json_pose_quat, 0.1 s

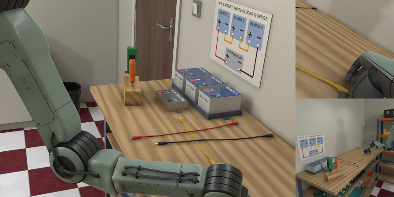R 647 -127 861, -8 13 -99, 94 35 -3, 16, tips 22 31 129, 23 80 130, 8 53 82, -13 49 74. Base. Camera 375 -802 1530, 4 91 -40, 100 -3 4
{"arm": {"position": [0.647, -0.127, 0.861], "rotation": [0.072, -0.570, -0.818, -0.031], "gripper": 0.016, "thumb": [0.022, 0.031, 0.129], "index": [0.023, 0.080, 0.130], "middle": [0.008, 0.053, 0.082], "ring": [-0.013, 0.049, 0.074]}, "base": [0.000, 0.000, 0.000]}

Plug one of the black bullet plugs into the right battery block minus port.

{"arm": {"position": [0.648, -0.124, 0.883], "rotation": [0.073, -0.570, -0.818, -0.031], "gripper": 0.015, "thumb": [0.023, 0.032, 0.129], "index": [0.023, 0.080, 0.131], "middle": [0.008, 0.053, 0.088], "ring": [-0.014, 0.048, 0.078]}}
